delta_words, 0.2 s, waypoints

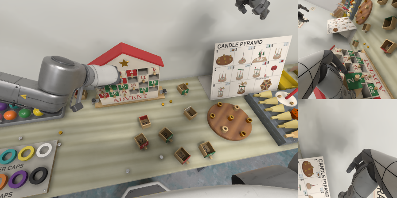R 357 220 536, 64 71 28, -46 7 89, 34, tips 13 16 134, 16 86 135, 7 47 80, -11 43 71. L -154 424 393, -21 82 52, -93 -1 -36, 25, tips 14 -21 134, 16 -76 136, 7 -49 68, -12 -47 60. Base. Camera 659, 0 80 60, 100 0 0

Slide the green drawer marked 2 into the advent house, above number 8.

R right 0 close 1t500500500i500500500m500500500r500500500 L left 1 away 5 tipaway 0 close 15t502484497i502514497m500500500r500501500 B500500500
